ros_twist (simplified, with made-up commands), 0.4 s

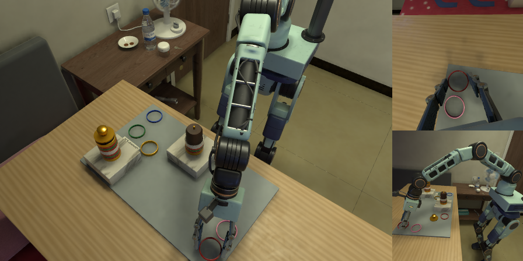R 776 181 57, 40 9 -91, 25 -97 1, 58. Base. Camera 1002 274 830, -53 -33 -78, -53 85 0

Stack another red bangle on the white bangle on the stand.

twist: {linear: {x: -0.134, y: -0.112, z: 0.142}, angular: {x: 0.01, y: 0.00, z: -0.12}}
gripper: {position: 0.054}
cmd_vel: {linear: {x: 0.000, y: 0.000}, angular: {z: 0.000}}
